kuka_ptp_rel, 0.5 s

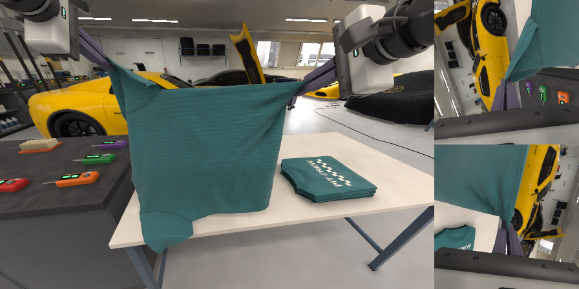R joints 126 48 -89 104 81 -66 -45, 586 -154 483, 82 27 -50, 48 15 86, 4. L joints 130 56 -84 96 -110 89 137, 573 365 542, 84 20 -50, -49 -11 -87, 3. Torso joints 342. Base. Head 7 29. Camera 160 11 539, 87 11 -48, 12 -99 0

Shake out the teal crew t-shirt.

R: PTP_REL {A1 -2.35, A2 -0.33, A3 -0.26, A4 -5.24, A5 -0.12, A6 2.54, A7 -5.42}
R: GRIP(1.3)
L: PTP_REL {A1 -0.69, A2 -4.70, A3 -2.50, A4 -4.87, A5 -1.03, A6 -2.87, A7 0.88}
L: GRIP(0.0)
